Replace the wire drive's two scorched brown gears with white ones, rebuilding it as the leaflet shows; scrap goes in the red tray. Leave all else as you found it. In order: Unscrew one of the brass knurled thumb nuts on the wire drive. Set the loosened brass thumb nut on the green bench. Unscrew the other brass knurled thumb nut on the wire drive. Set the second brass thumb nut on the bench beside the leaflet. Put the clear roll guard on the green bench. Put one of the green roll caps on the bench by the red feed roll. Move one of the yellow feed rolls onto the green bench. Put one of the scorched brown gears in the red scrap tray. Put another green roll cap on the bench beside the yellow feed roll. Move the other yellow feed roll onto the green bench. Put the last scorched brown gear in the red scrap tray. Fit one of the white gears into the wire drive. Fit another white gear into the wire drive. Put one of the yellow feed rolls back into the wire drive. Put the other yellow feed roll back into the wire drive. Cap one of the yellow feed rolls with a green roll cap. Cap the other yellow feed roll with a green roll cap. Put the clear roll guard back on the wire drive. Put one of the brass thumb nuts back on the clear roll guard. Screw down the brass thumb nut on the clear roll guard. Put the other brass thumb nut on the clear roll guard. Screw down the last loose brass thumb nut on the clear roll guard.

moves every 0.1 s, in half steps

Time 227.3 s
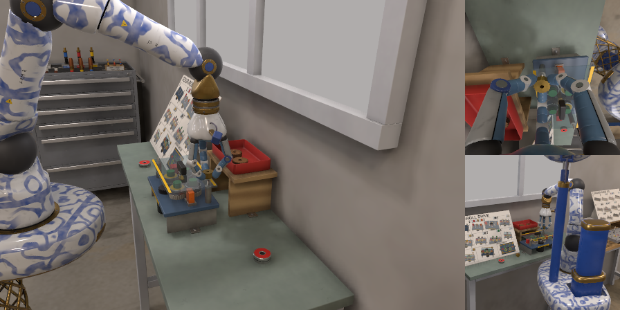C521 R483590446501600500402501521021t500481646i515509647m483509647e409497427

hold
R502502499
R502504499
R502506499
R499506498
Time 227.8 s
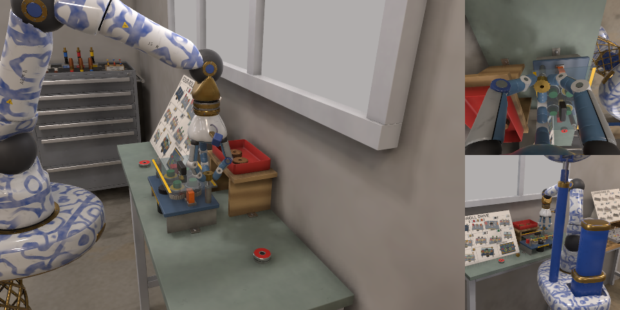C521 R483591445500600500402500522021t500481646i515509647m483509647e409498427

R499506498
R500506500
R500508500
R500506500
hold
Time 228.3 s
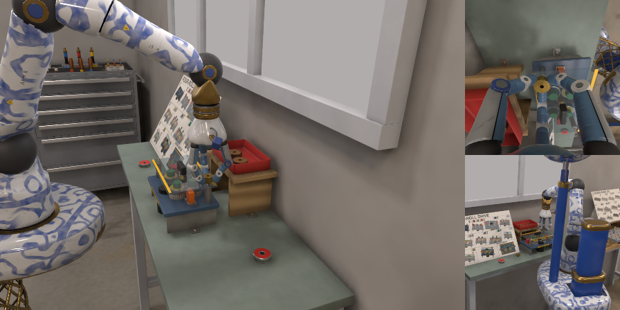C521 R483592446500600500402501522021t500481646i515508647m483509647e410498426

Ri487492493m515493493
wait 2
R500500500501550502500
R500502500503600501500
R501500497502614499500
R501500497501616502500
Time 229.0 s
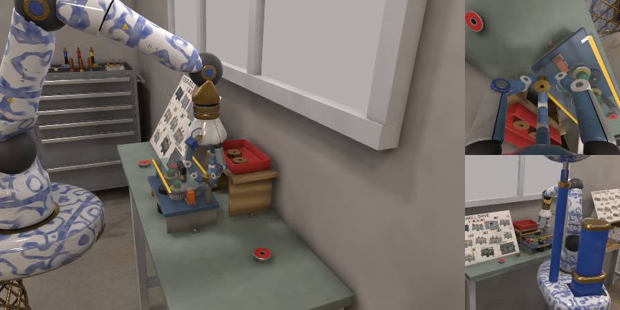C521 R483592446500600500440500580021t500481646i516508647m484510647e409497429

R501502497501618502500i485494493m513492493
R499500498500616500500
R499500498500616500500
R499500498501616502500
R499500498501616502500
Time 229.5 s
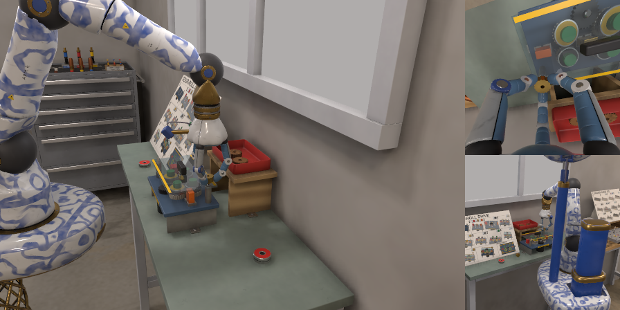C521 R483592446500600501546500589021t500482646i516509647m484510647e409497433

R499500498500616500500
R499500498500616500500i485493492m513490492
R499500498503616501500
R499500498503616501500
R499500498500616500500
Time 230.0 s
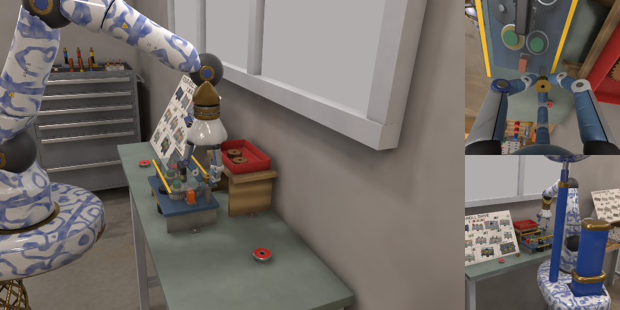C521 R483593446500600501600500497021t500482646i516509647m484510646e408496437

R499500498500616500500
R499500498501616502500
R499500498501616502500
R499500498501618502500i484494492m512491494
R499500498500618500500
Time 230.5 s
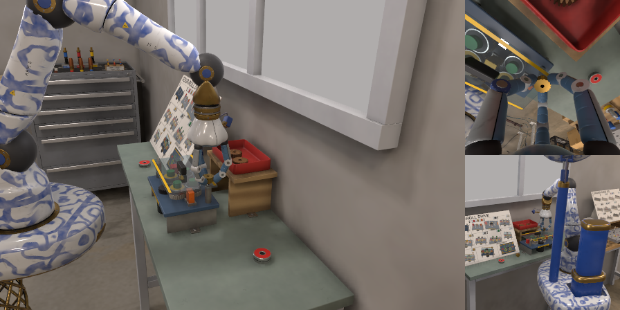C521 R483593445500600500540501409021t500481646i516508647m484509646e408497441

R499500498500614500500
R497500499501614502500
R498502501501616502500t500507497i488496495m509494496
R500502500500616500500t500503499i496498499m503498499
R500500500500600500500t500499500i501500500m499500500
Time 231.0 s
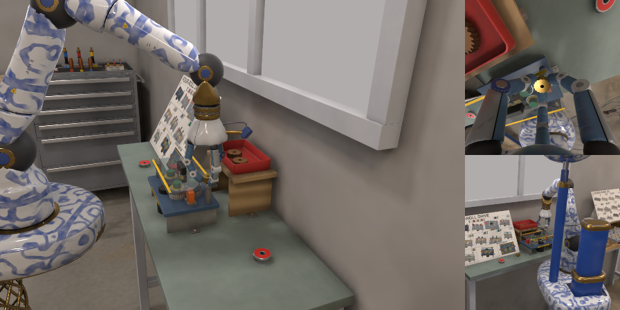C521 R483593445500600500437500422022t500480646i517508647m484509647e408497445

R500502500500518500500t500499500i501501500m499501500
R500502500500428500500t500498500i501502500m498501500
R500500500499390498500t500498500i502501500
R500498500499384498500t500494499i506503499m495503499
R500500500500384500500t500494500i506504500m494503500
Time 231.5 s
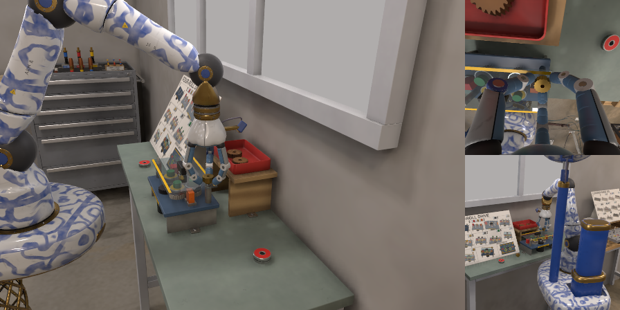C521 R483593445500600500505500400032t500475646i521511647m480512646e408497443

R500500500500384500500m495503500
R500500500499384498500i502502500
R500498500499384498500
R500498500500384500500
R500500500498384501500
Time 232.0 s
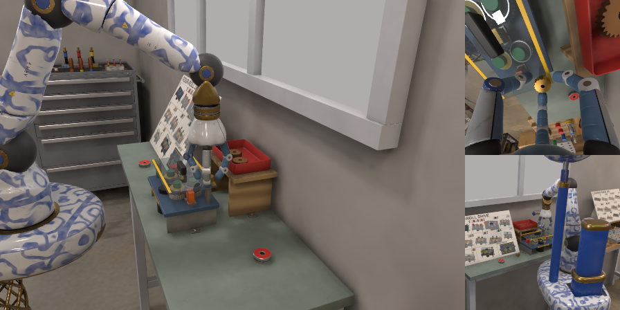C521 R483593445500600500592500461039t500472646i524514647m476514647e408497439

R500500500499386498500
R500500500499386498500
R500500500498384501500
R500500500498382501500
R500500500500386500500
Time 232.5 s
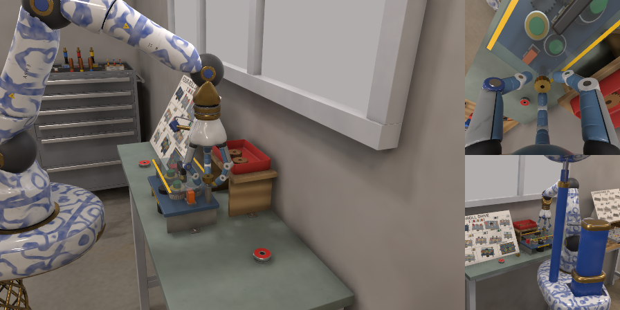C521 R483593446500600500575500566039t500472646i524514647m476514647e409497436

R500498500500384500500
R500500500499384498500
R500500500499386498500
R499498498497384499500
R500500500498384501500t500502500i497499500m503498500
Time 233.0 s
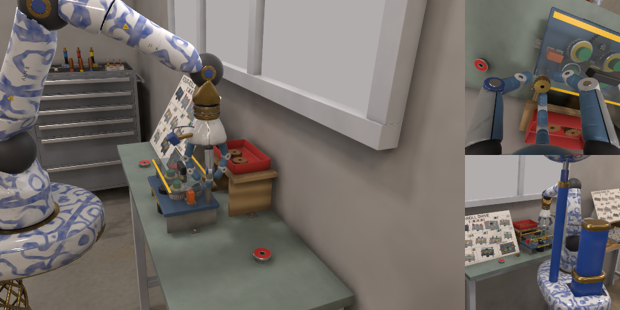C521 R483593446500600500473500596039t500472646i524514647m476514647e409497432

R500500500500384500500t500504500i496497500m505497500
R500500500500384500500t500504500i496497500e503502476
R500500500499386498500t500504500i496497500m505497500
R500500500499392498500t500504500i495498500m505497500
R500500500500434500500t500504500i495498500m505497500
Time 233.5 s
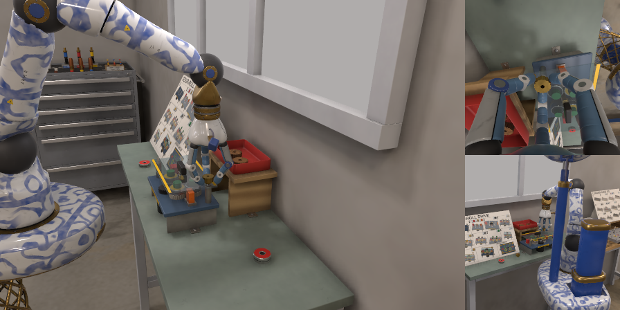C521 R483593446500600500403500526025t500479646i518510647m483510647e410498427

R500500500500480500500t500504500i495498500m505497500
Rt500504500i500500499m501500499
R500500500500500500500t500501499i497497498m504498498
Rt500505497i491494495m510495495
R499500498500508500500t500509496i486491494m515492493
R500498500500550500500t500510496i485491493m516491492
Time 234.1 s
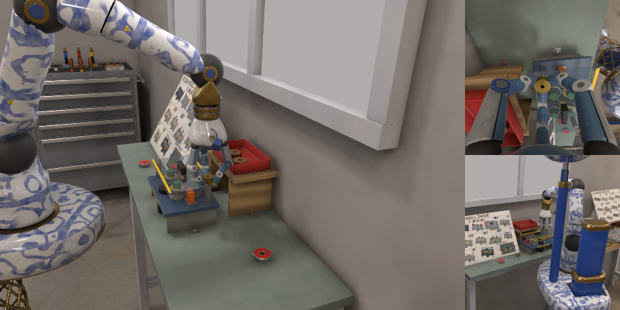C521 R483593446500600501403500524021t500481646i516509646m484509647e410498426

R498496501500594500500
R498496501500614500500
R500496500500616500500i485493492
R500498500500616500500t500511495
R500498500502616499500
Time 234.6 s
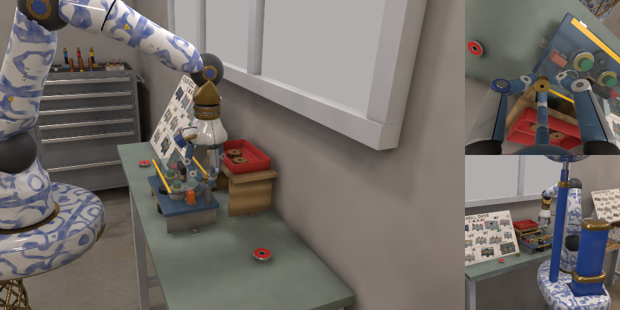C521 R483593446500600500460500591021t500481646i516509647m484508647e410497431

R500496500502616499500
R498496501501618502500
R498498501501616502500
R498498501502616499500
R498496501502616499500
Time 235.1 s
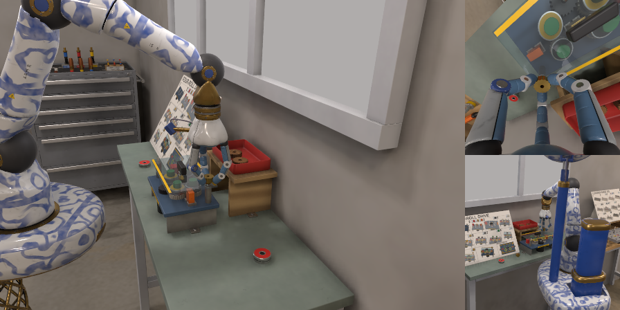C521 R483593446500600500573500569021t500481646i516509647m484508647e409497435

R498496501501616502500i486494493
R498498501501616502500
R498498501502616499500
R498496501500616500500
R498498501500616500500
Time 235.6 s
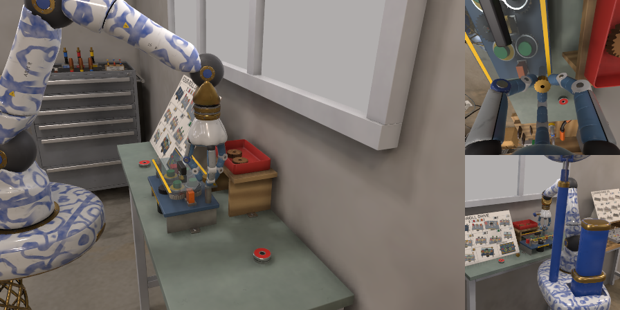C521 R483593446499600500593500464021t500482646i516510647m484509647e409497439

R499498503502614499500
R499496503502616499500
R498498501501616502500
R498498501501616502500
R499498503500616500500
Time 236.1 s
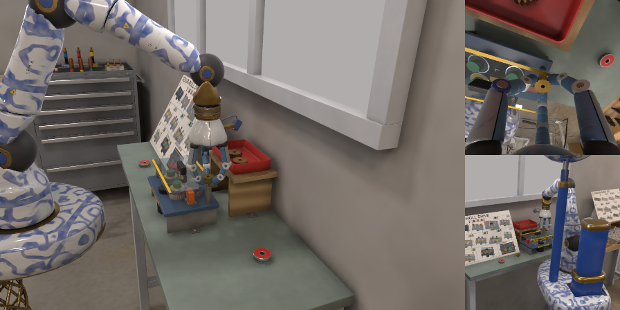C521 R483593446499600500508500400021t500482646i516510647m484509647e408497443

R499498503500616500500t500507497i489494495m512492494
R498498501500616500500t500502499i496498498m504497498
R498498501500600500500t500499500i500501500m499500500
R498498501500516500500t500499500i500501500
R500498500500428500500t500498500i500501500m498501500
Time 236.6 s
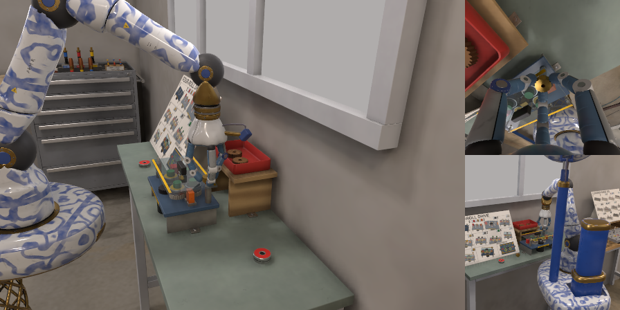C521 R483593446499600500435500424024t500480646i518511648m483510648e408497446

R500498500499390498500t500498500i501501500m497501500
R500500500499382498500t500494500i505502499m493504500
R500500500500384500500t500493500i507503499m493504499
R500500500500384500500t500495500i505502499
R499500498500384500500m498501499
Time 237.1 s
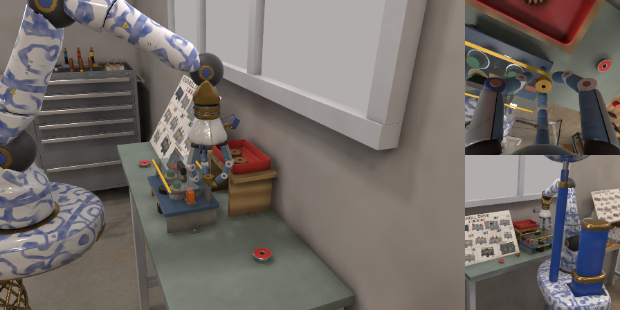C521 R483593446500600500538500407039t500473646i524514647m476514647e408496442

R499500498500384500500
R502500499500386500500
R502500499497386499500
R500500500497384499500
R500498500500382500500
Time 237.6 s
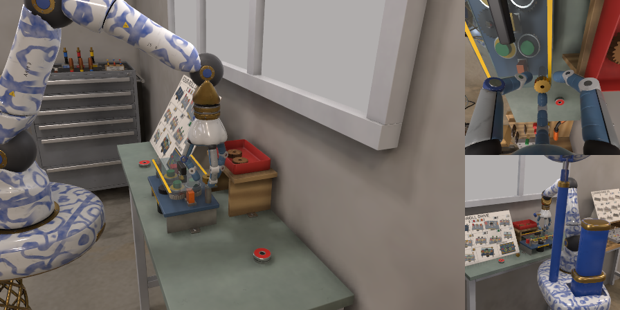C521 R483593446500600499600500494039t500473646i524514646m476514646e408496439

R500498500500384500500
R500500500498386501500
R500500500498384501500
R500500500500384500500
R499500498500384500500
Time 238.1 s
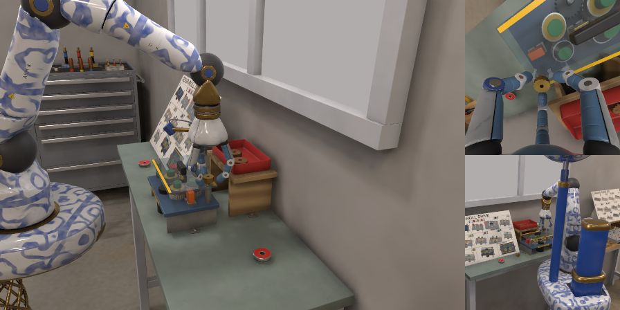C521 R483593446500600500549500587039t500473646i524514646m476514646e409497435

R500500500498384501500
R500500500497384499500
R500500500500384500500t500502500i498499500m502499500
R500498500500386500500t500504500i496498500m504498500
R500500500500384500500e503504476
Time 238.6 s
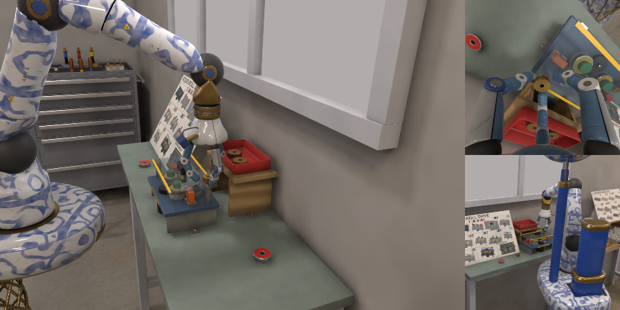C521 R483593446500600500443500582036t500474646i523513646m477513646e410497430

R498500501500384500500t500504500i496498500m504498500
R499500498500394500500t500504500i496497500m504498500
R500500500499434498500t500504500i496497500m504498500
R500500500500478500500t500504500i496497500m504498500
R500498500500496500500t500504500i496498500m504497500
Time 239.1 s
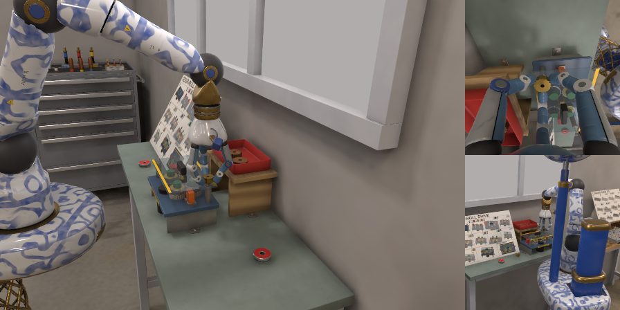C521 R483593446500600500402500522024t500480647i518510647m483510646e410498426

Rt500499500i501500500m504497500
R498500501500510500500t500503499i496497498m504498498
R500500500500550500500t500507497i490494495m508495495
R502498499500594500500t500509496i489494495m508495495
R500498500502612499500i489495495m508494495
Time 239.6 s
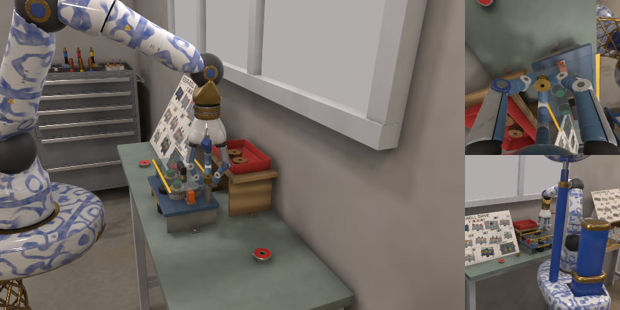C521 R483593446500600500411500547022t500480647i517509647m485510646e410498428

R500498500502616499500t500509496i488494494m510493495
R500498500500616500500t500510496i486493493m511492494
R500498500500616500500t500511495m512492493
R498498501502616499500
R498498501502616499500
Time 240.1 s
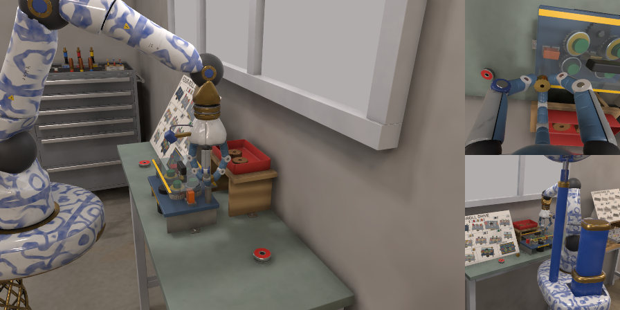C521 R483593446500600500514500599021t500481646i516509646m485509646e409497433

R498498501503616501500
R498498501503616501500
R498498501500616500500
R498498501500616500500
R498498501502616499500
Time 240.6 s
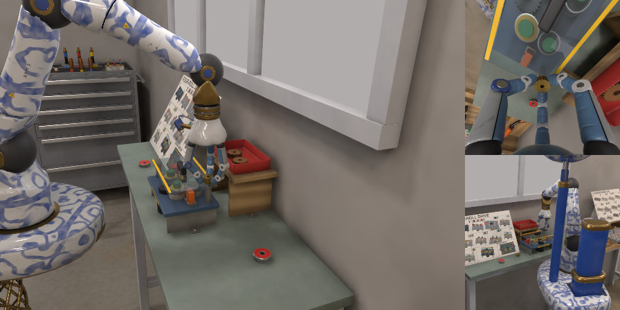C521 R483593446500600499595500530021t500481646i515510646m484509646e409496437

R498498501503616501500
R498498501503616501500
R498498501502616499500
R498498501500616500500
R499498503501616502500
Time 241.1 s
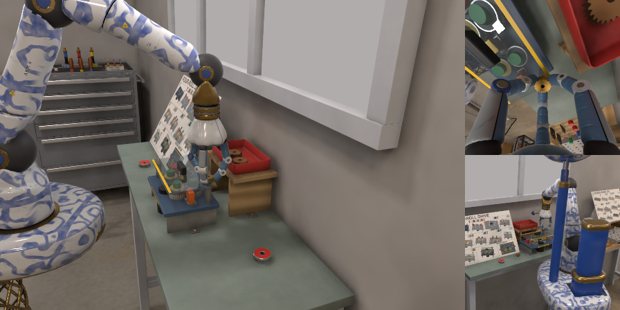C521 R483593446500600500569500428021t500482646i516510646m484510646e408496441

R499498503502618499500t500509496i488491493m513491493
R498498501502616499500
R498498501502616499500
R499498503501616502500t500507497i490493495m510493495
R499498503501614502500t500503499i496498499m503498499
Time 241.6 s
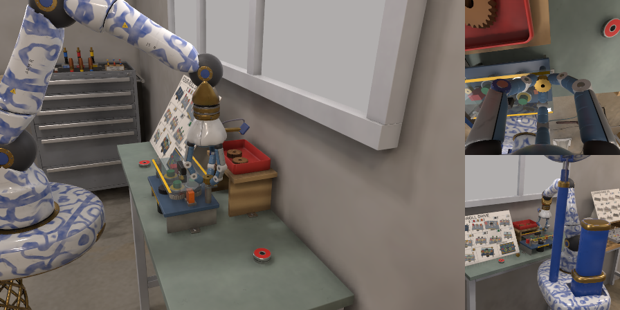C521 R483593446500600500465500407021t500482646i517509646m485510646e408497444

R501498502500600500500t500499500i500501500m499500500
R500498500500518500500t500499500i500501500m498500500
R500500500499428498500t500498499i500501499m498500499
R500500500499390498500t500498500i501501499m497501500
R500498500498384501500t500494500i505502499m495503500
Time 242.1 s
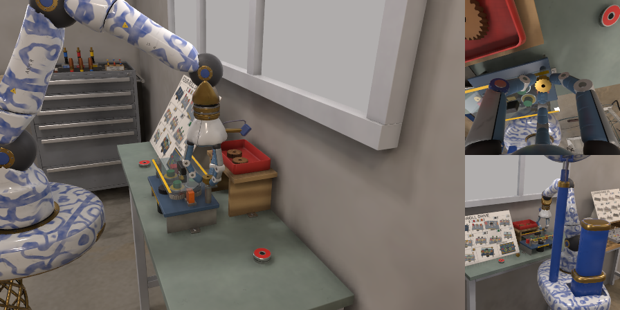C521 R483593446500600500472500404027t500479646i519512647m482511646e408496444

R500500500498382501500t500494500i507503499m494504500
R500500500500384500500t500495500i505502500m495502500
R499498498500386500500
R499500498500384500500
R500500500499382498500
